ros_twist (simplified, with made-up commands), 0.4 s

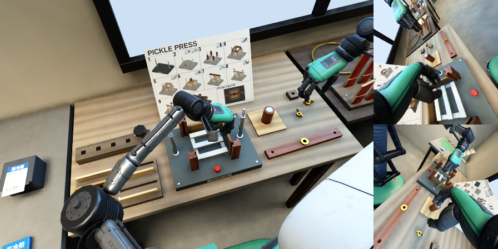R 495 -297 196, 0 0 -100, -4 100 0, 43, tips 15 18 125, 24 76 126, 6 76 126, -10 40 66, -22 39 60. L 474 34 148, 5 6 -100, -20 98 5, 18, tips 15 -30 125, 24 -64 126, 6 -63 126, -10 -40 63, -22 -40 55. Base. Camera 70 183 796, 59 -6 -81, -24 -97 -10

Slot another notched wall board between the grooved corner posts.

right_twist: {linear: {x: 0.000, y: 0.000, z: 0.000}, angular: {x: 0.00, y: 0.00, z: 0.00}}
right_gripper: {position: 0.043}
right_thumb: {thumb_x: 0.000, thumb_y: 0.000, thumb_z: 0.000}
right_index: {index_x: 0.000, index_y: 0.000, index_z: 0.000}
right_middle: {middle_x: 0.000, middle_y: 0.000, middle_z: 0.000}
right_ring: {ring_x: 0.000, ring_y: 0.000, ring_z: 0.000}
right_little: {little_x: 0.000, little_y: 0.000, little_z: 0.000}
left_twist: {linear: {x: -0.073, y: 0.269, z: 0.057}, angular: {x: 0.04, y: -0.19, z: 0.85}}
left_gripper: {position: 0.019}
left_thumb: {thumb_x: 0.000, thumb_y: 0.000, thumb_z: 0.000}
left_index: {index_x: 0.000, index_y: 0.000, index_z: 0.000}
left_middle: {middle_x: 0.000, middle_y: 0.000, middle_z: 0.000}
left_ring: {ring_x: 0.000, ring_y: 0.000, ring_z: 0.003}
left_little: {little_x: 0.003, little_y: 0.005, little_z: 0.011}
cmd_vel: {linear: {x: 0.000, y: 0.000}, angular: {z: 0.000}}
